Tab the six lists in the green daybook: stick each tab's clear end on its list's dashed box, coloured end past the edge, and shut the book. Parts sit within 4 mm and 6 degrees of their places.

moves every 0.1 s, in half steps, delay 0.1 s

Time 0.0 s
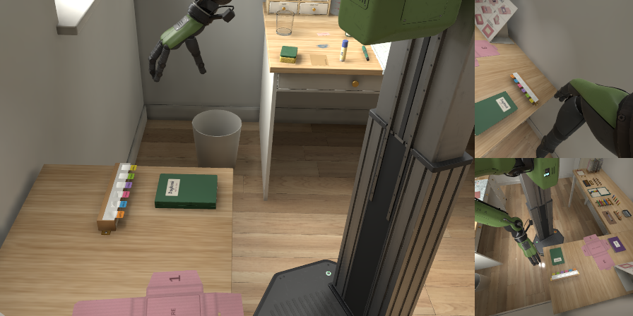C537 R466643526500600500406500466096t515488623i521606624m504606625r487607622e491535577

hold
Rm500498500
Ri498500500m500481499r500489501
Ri496500500m500456485r500458494
Ri495500500m502444462r502436467
Ri496500500m502457456r503447447
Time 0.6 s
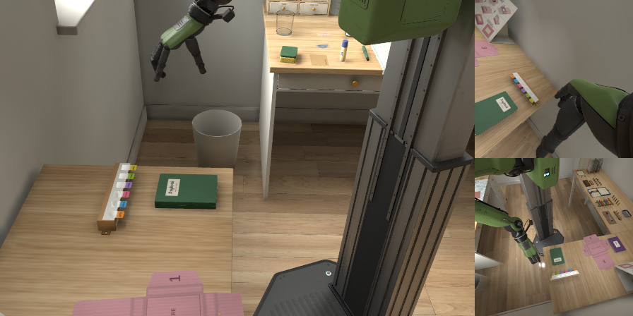C537 R466643526500600500406500466087t515488623i518605624m504575619r487580621e491535577

Rm502480467r502475456
Rr501495477
Rm500498493r500499493
Rt500501500i500497501m500500495r500500494
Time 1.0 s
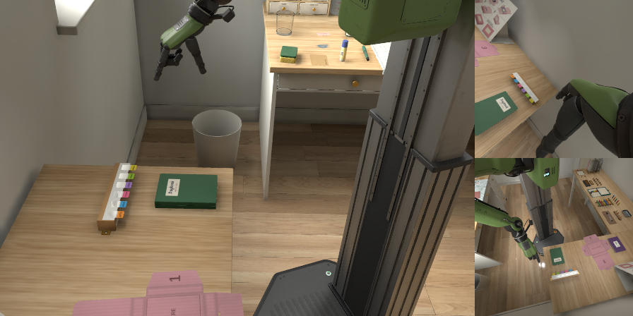C537 R466643525500600500406500466071t515488623i515605624m506544579r490540571e491535577

R491500521512492509500t500509501i500486501r500501496
R476498555530478525500t500512501i500484501
R471500583546470534500t500515501i500486500
R476504596553468532500t500513500i500488500
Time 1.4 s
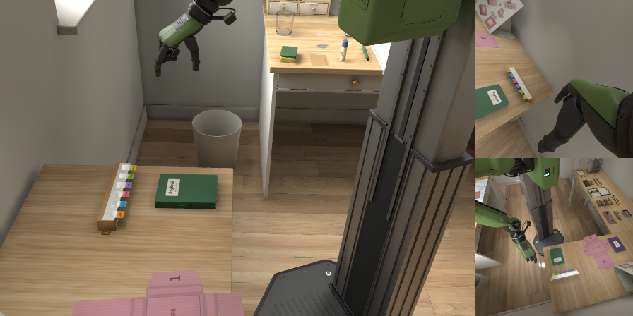C537 R463643533489599513410495456055t515497624i516591625m506544574r490540566e495538582

R488508594556470526500t500513500i500487500
R498512582556474519500t500513500i500487500
R504514573557476512500t500513500i500488500
R513520568558476504500t500510500i500489500
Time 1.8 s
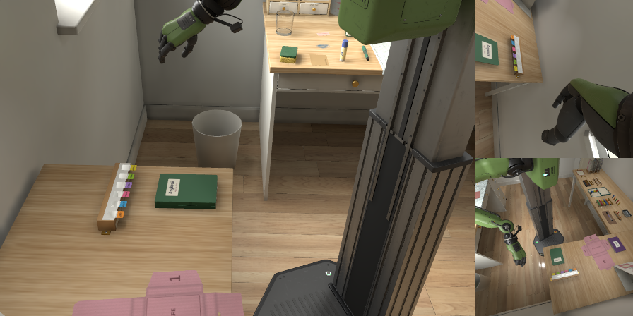C537 R460645552468584544421501439032t515513624i516576625m506544574r490540566e513554599

R520526564559478499500t500509500i500496500
R531534559561476494500t500509500i500496500
R538540547563472485500t500501500i500497500
R545546532561468477500t501510498i501485497m500500498r500500498
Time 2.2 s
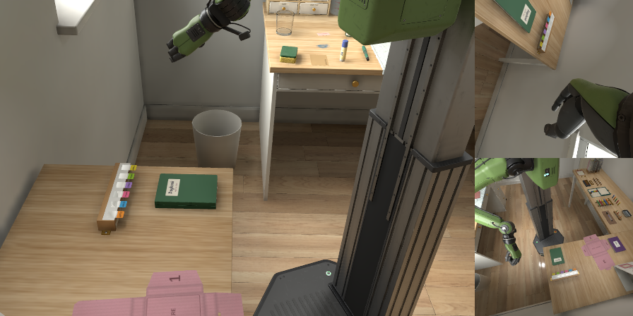C537 R464650566460561568432530433017t515524624i516569625m506544574r490540566e532575605

R547548515557466470500t500503500i499497500m500500501r500500499
R546552497551464464500t501512497i501491497m500500499r500500499
R547556481546460460500t499498501i499506502m500500501r500500501
R547556465539454460500t499498501i499504501
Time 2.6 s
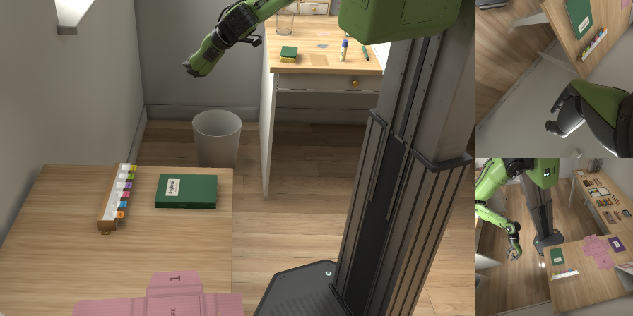C537 R474659569453543577459567438005t516532623i516560624m506543574r490540565e551601598

R545554450532450459500m500500501
R542552435527448458500
R538550421520446459500
R534546410514442460500
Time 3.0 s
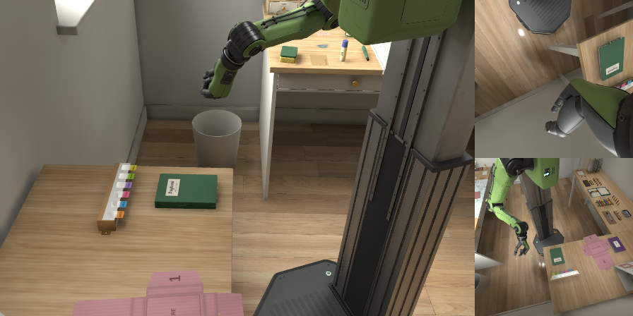C537 R482670557440543567502585448012t515528625i515565625m506544574r490540566e564621581

R532542402509438463500
R527536393505436468500
R526530387501434469500
R524524379496434472500
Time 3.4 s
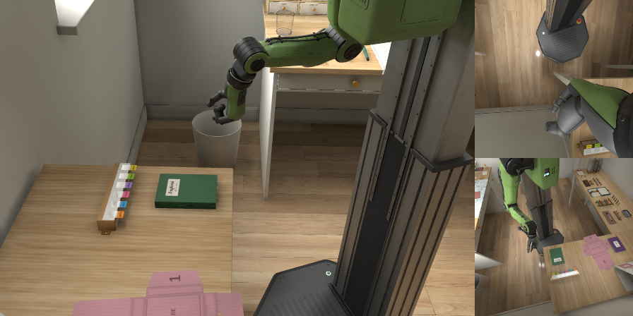C537 R488679536428556541543582463012t515527625i515565625m506544574r490540566e572634558

R521516378492436477500
R513508417493456488500
R505502465497480495500
hold
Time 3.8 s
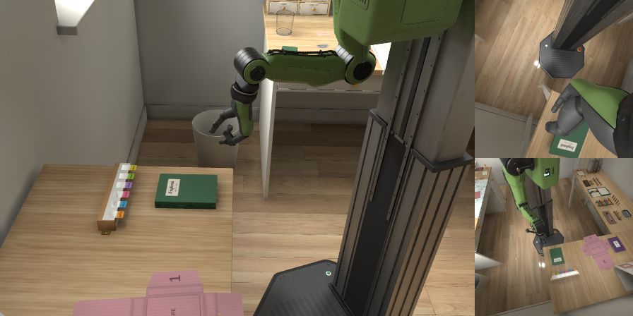C537 R491682515426566512564574480012t515528625i515565625m506544574r490540566e575639538

hold
hold
B500500503
B499500508
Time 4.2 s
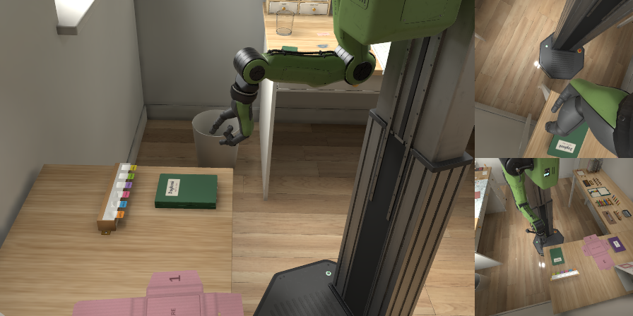C537 R491682515426567511564574481012t515528625i515565625m506544574r490540566e575639537

B497500515
B496500522
B495500529
B494500536
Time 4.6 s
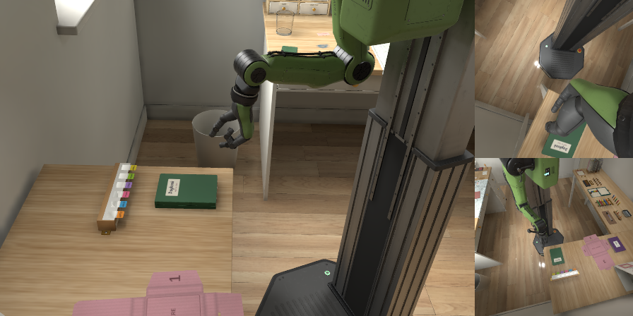C537 R491682511426567507565574484012t515528625i515565625m506544574r490540566e574639537

R499500498 B492500542
B492500548
B491500553
B490499558
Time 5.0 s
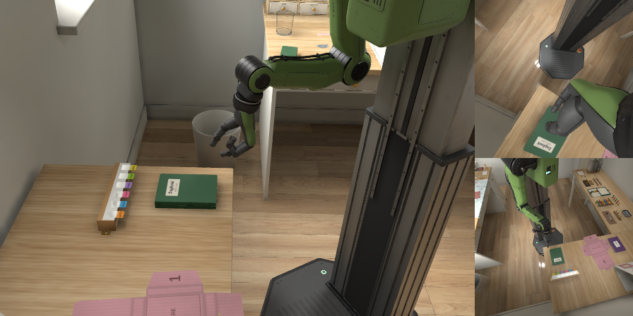C537 R492682500426567498567574492012t515528625i515565625m506544574r490540566e572639536

B489499563
R502500499 B488499568
B487499572
R500500500500498500500 B486499576
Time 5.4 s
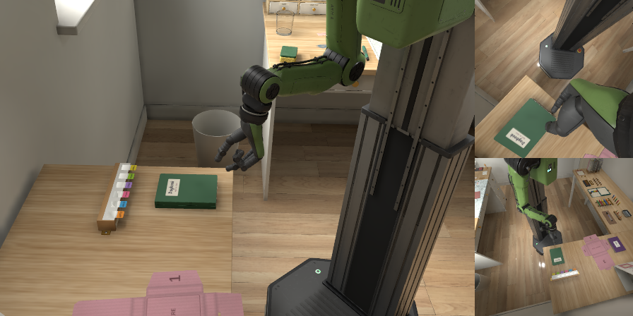C537 R497682485427567485567574504012t515528625i515565625m506544574r490540566e568639535

R500500500 B486499579
B486499582
B486499585
B485499587
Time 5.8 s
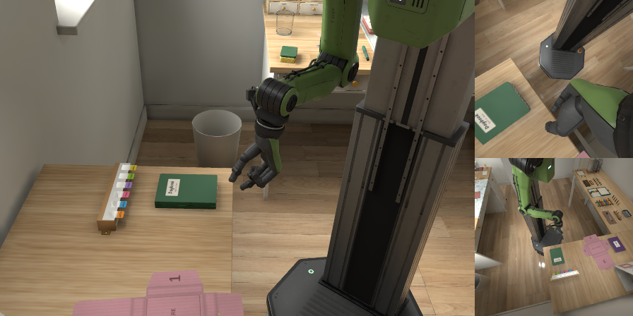C537 R506682467433567468564574520012t515528625i515565625m506544574r490540566e564639532

B484499589
B484499590
B484498591
B485498591
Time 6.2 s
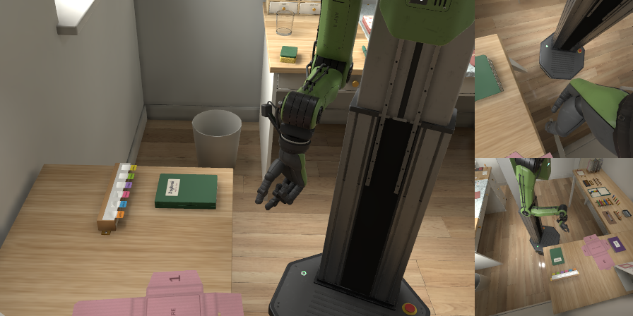C537 R520682450443567452557574535012t515528625i515565625m506544574r490540566e560639528

B485498590
B485498587
B484498586
B485498585
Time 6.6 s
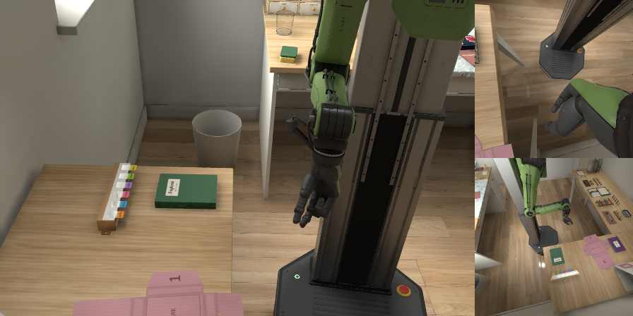C537 R538683437457567439546574549012t515528625i515565625m506544574r490540566e557639523

B486499582
B486499578
B487499576
B487499573
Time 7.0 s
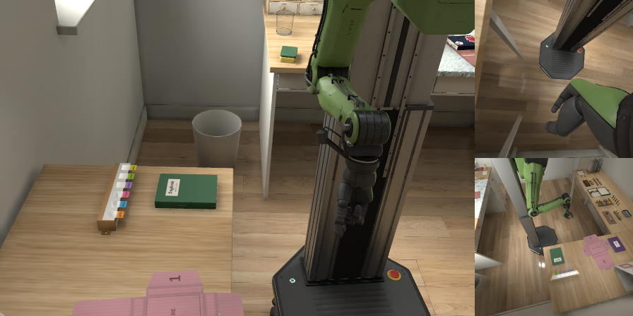C537 R557683431472567431534574558012t515528625i515565625m506544574r490540566e556639518

B488499568
B489499563
B491499558
R500500500 B491499553
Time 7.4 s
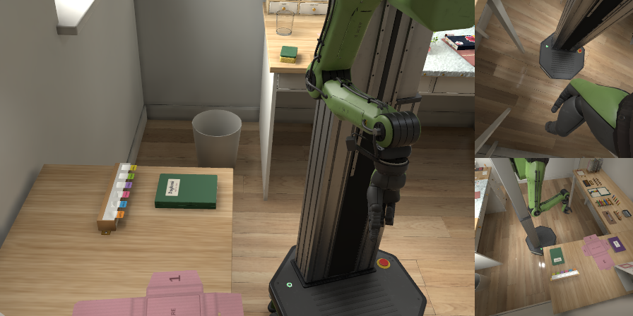C537 R574682429486567427522574564012t515528625i515565625m506544574r490540566e556639514

B492499547
B493499541
B494499535
R500500500 B495499529
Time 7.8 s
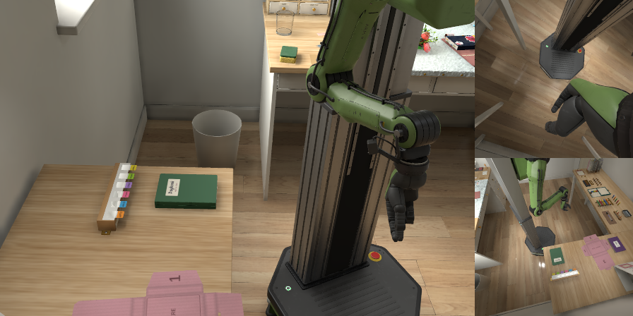C537 R585682429496567426513574566012t515528625i515565625m506544574r490540566e556639511

B496499522
R500500500500502500500 B498499515
B499499509
R500500500 B498499505
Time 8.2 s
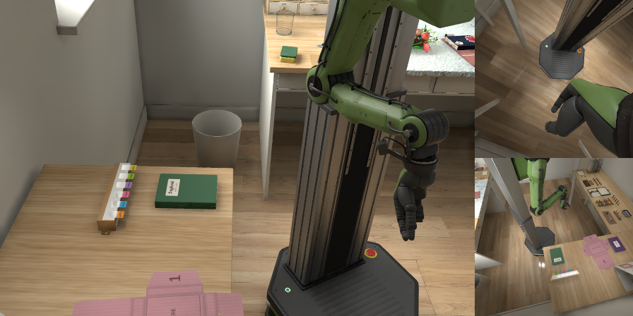C537 R590682429500567426510574566012t515528625i515565625m506544574r490540566e556639509

B493499508
B485499514
B475499522
B466499527
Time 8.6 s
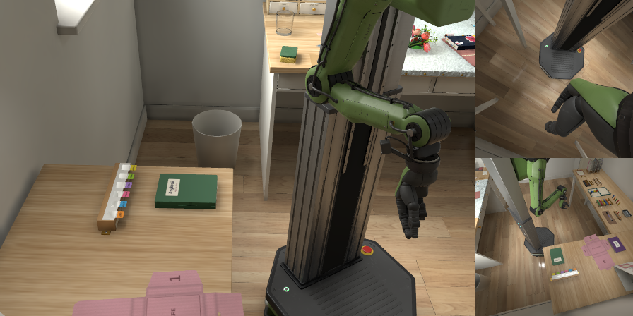C537 R592683432502567426507574567012t515528625i515565625m506544574r490540566e556639510

B458498534
B451498542
B445497548
B439497554
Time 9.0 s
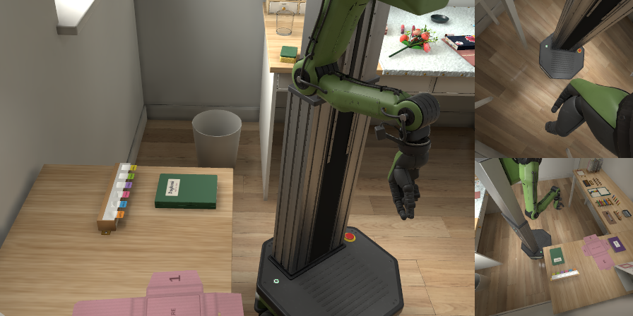C537 R593683447511567427500574567012t515528625i515565625m506544574r490540566e549639520

B434497560
B431496563
B428496567
R500500500500498500500 B426496568
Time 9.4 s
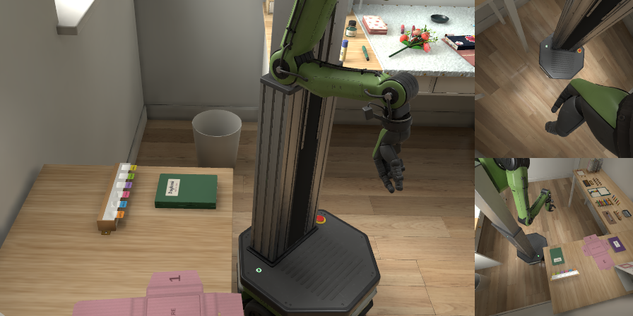C537 R592682471524567430487574566012t515528625i515565625m506544574r490540566e536639533

R502500499 B426496568
B427495570
B429495568
B431496564
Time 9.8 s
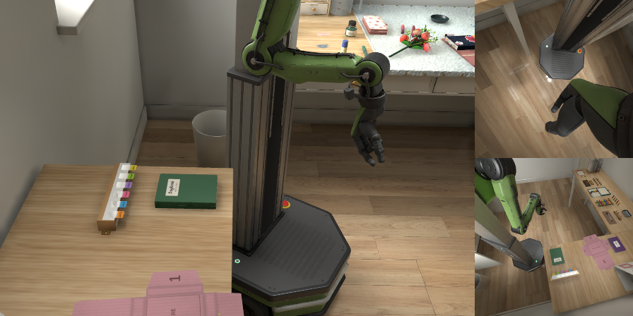C537 R587682496538567436474574562012t515528625i515565625m506544574r490540566e519639545

B436496559
B441497555
B447497550
B453498542
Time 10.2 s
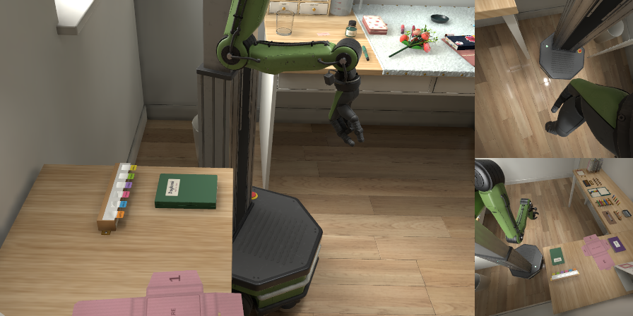C537 R578682515549567444464574557012t515528625i515565625m506544574r490540566e502639553

B461498536
B469499527
R502502499 B478499519
R502502499500502500500 B487499509
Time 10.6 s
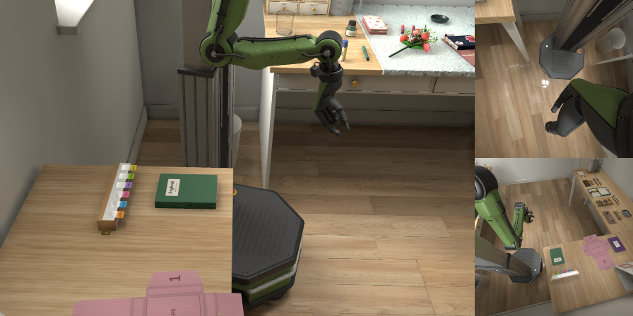C537 R571682527554567449458574552012t515528625i515565625m506544574r490540566e491639556

R501502497
B500500495
B500500486
B499500475
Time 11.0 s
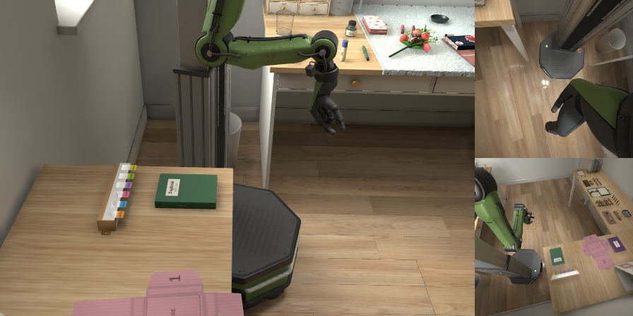C537 R569683526554567448459574553012t515528625i515565625m506544574r490540566e488639557

B499500464
B499500454
B499500446
R500500500 B499500438
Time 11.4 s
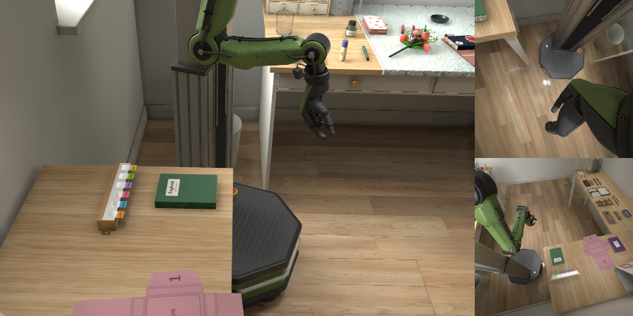C537 R560682520548567443465574557012t515528625i515565625m506544574r490540566e483639559

B498500431
B498500425
B498500420
B498500416
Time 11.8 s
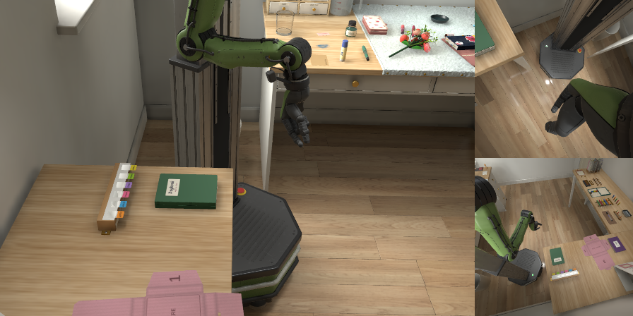C537 R542682511535567434477574563012t515528625i515565625m506544574r490540566e475639564

B497500415
B497500414
B498500415
B498500416
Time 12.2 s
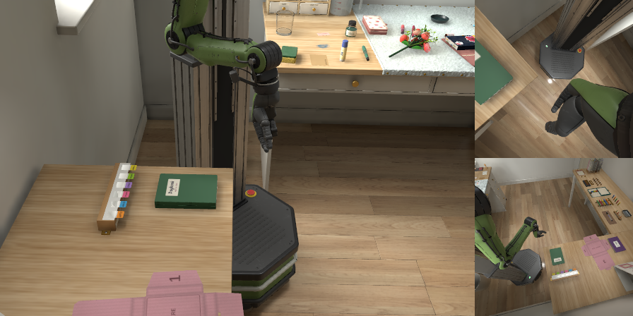C537 R519683505519567428493574567012t515528625i515565625m506544574r490540566e466639573

B498500420
B498499425
B498499432
B498499439
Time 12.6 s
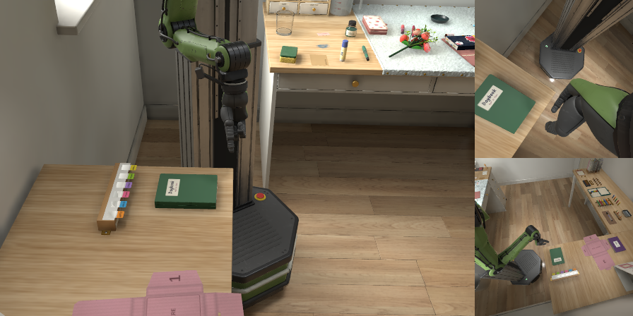C537 R496682504502567426508574567012t515528625i515565625m506544574r490540566e460639582

B498499446
B498499455
B499499464
B499499474
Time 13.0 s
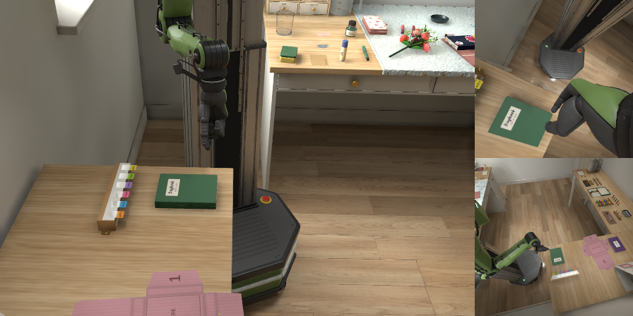C537 R482683507491567426517574565012t515528625i515565625m506544574r490540566e458639590

B499499486
R502500499
hold
hold
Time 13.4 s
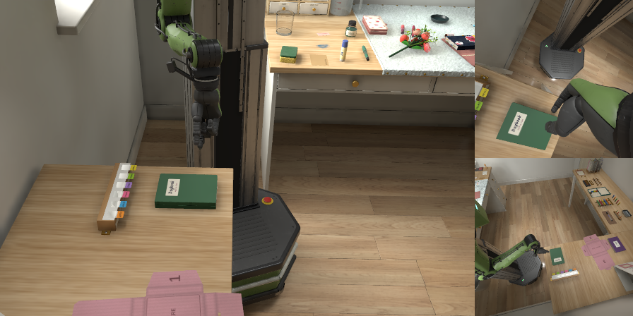C537 R478682508489567426520574564012t515528625i515565625m506544574r490540566e457639592

hold
R488526491503518501500 B500500500
R474552482505536502500
R469560478505542502500
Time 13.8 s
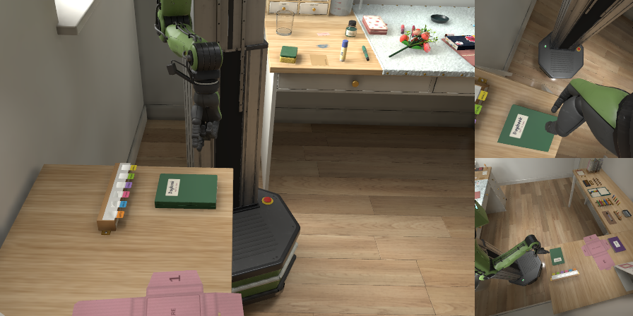C537 R477686507483568428525573563012t515528625i515565625m506544574r490540566e457639591

R473552481503538501500
R483536486503526501500
R492520493501516502500
R496508497
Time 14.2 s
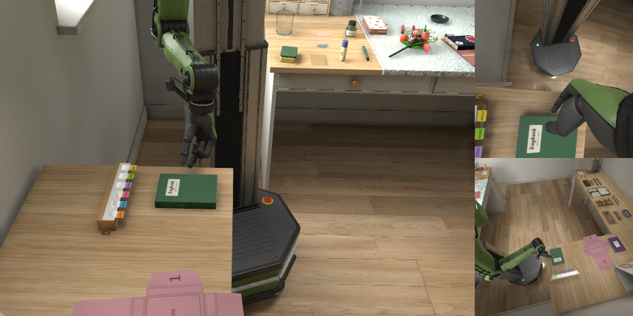C537 R471695504466569436538572558012t515528625i515565625m506544574r490540566e455640585

R497504499500502500500
hold
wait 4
R500502500
Re502490499
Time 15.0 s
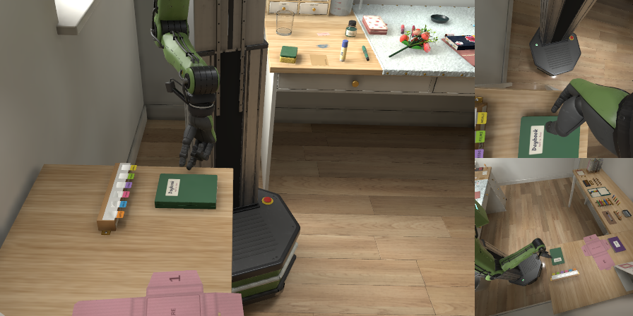C537 R471696504465569437539572557012t515528625i515565625m506544574r490540566e455641584

Re502478499
Re503470498
Re503470498
R500500500e503478498
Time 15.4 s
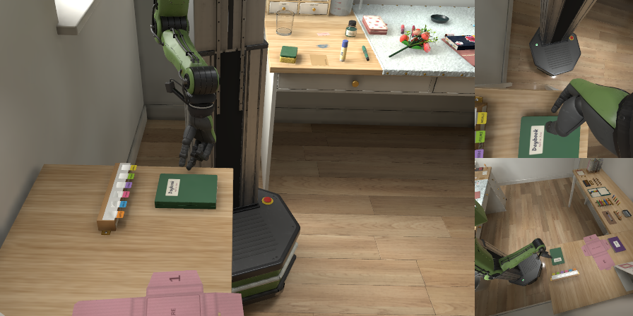C537 R470696503465569437539572557012t515528625i515565625m506544574r490540566e455637584

R500498500e503476498
hold
R501502502500502500500
hold
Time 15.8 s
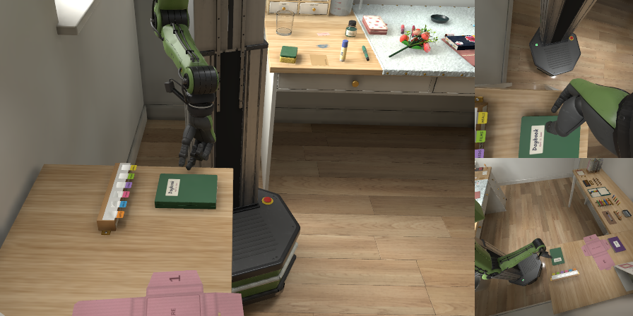C537 R470696503465569437539572557012t515528625i515565625m506544574r490540566e456633583

R500500500500500500500
hold
R502500499
R502508492
R504514486
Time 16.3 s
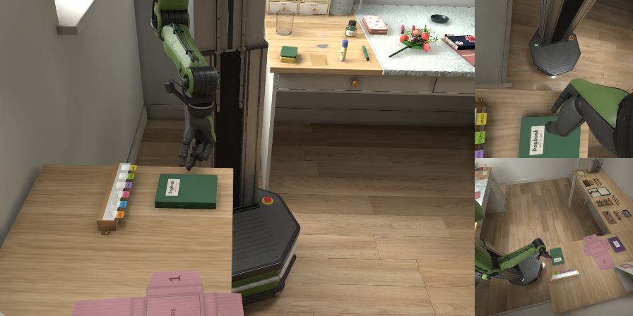C537 R470697503465569437540572557012t515528625i515565625m506544574r490540566e456633583

R504512482
R501504486
R501498490
R500496496
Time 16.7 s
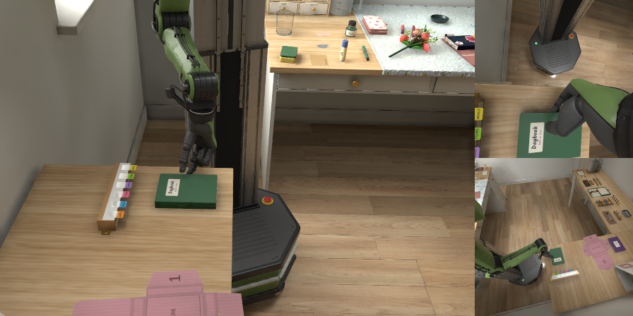C537 R471699500465569437540572557012t515528625i515565625m506544574r490540566e457634580

R500492496
R500488496
R500482496500500500500
R500478496i500501500
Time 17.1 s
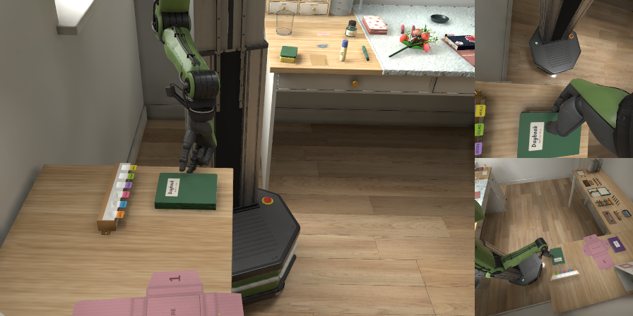C537 R471697499465569437539572557012t515528625i515565625m506544574r490540566e457634579

R499472494498500501500
R500466491
R499460487499500503500
R500456479
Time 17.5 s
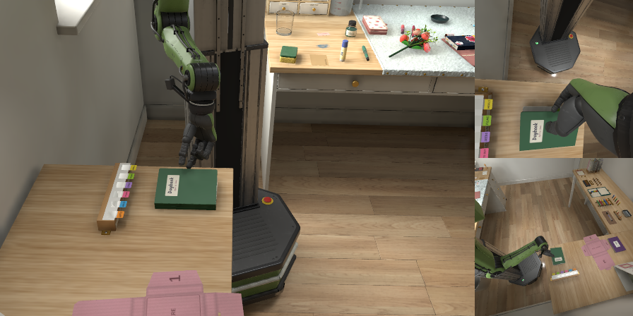C537 R471690498464568436539573556012t515528625i515566625m506544574r490540566e456634579

R499454470497498504500
R500454463495494503500
R500454454493488504500
R499456445491484505500
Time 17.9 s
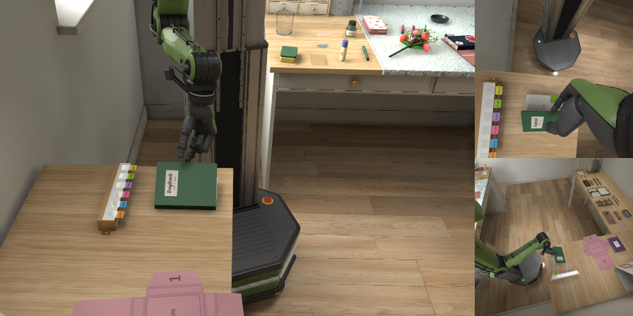C537 R471681492465566434536575556012t515528625i515566625m506544574r490540566e456634574

R498466435491480508500i499500500
R498476423491478508500
R498488414489476509500
R498502411491476508500
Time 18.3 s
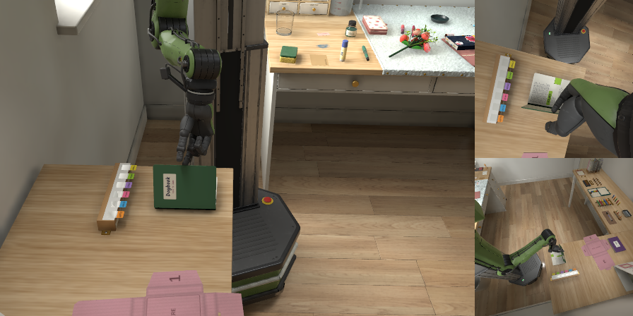C537 R471674477472560425524580555012t515528625i515566625m506544574r490540566e456634565

R500518418493478508500
R500524431495480507500
R499518462
R499506487498496501500
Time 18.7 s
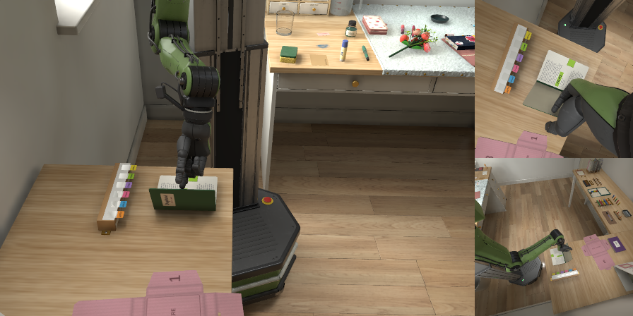C537 R471678461480555419511583554012t515528625i515566625m506544574r490540566e458632554

hold
hold
R501500502
hold
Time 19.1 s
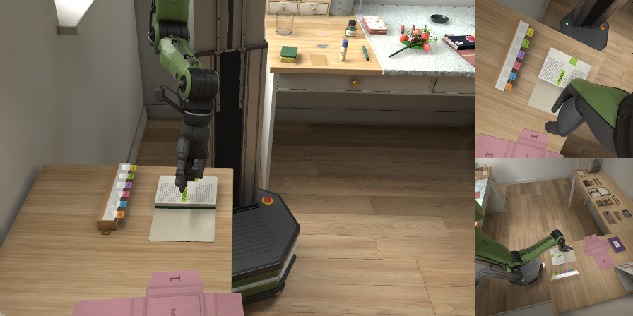C537 R471678461481555419511584554012t515528625i515566625m506544574r490540566e458632553

R491506512503516496500
R477516529508542493500
R466524542511560491500
R465526545509566492500
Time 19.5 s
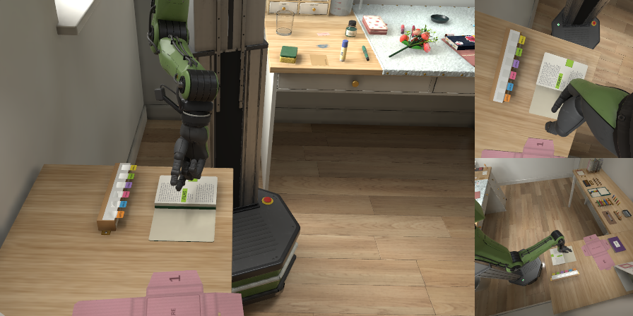C537 R468680465468558425524581553012t515528625i515566625m506544574r490540566e457632553

R463528544508568493500
R463528544507570496500
R463528544506568499500
R463528541505568502500
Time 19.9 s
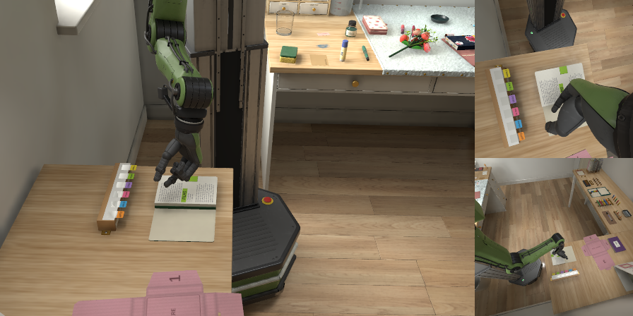C537 R459686475440563451550577539012t515528625i515566625m506544574r490540566e456632553

R462528542502568503500
R461528540501568506500
R459530541500568509500
R459530541499568510500
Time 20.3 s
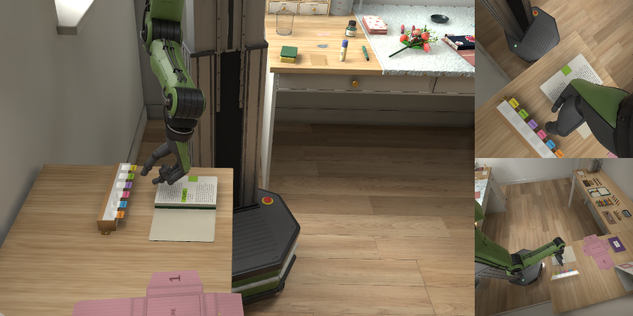C537 R450692485422562486560579514012t515528625i515566625m506544574r490540566e453631552

R461528536497558511500
R462524526496542509500
R467518514497522506500
R472514507498508505500
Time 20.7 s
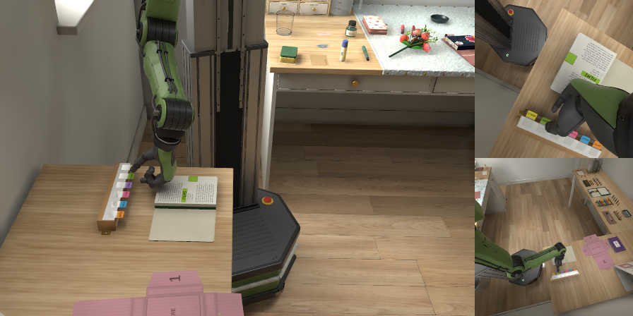C537 R442697492418556514555583491012t515528625i515566625m506544574r490540566e450630551

R480508502
R488506500
hold
hold
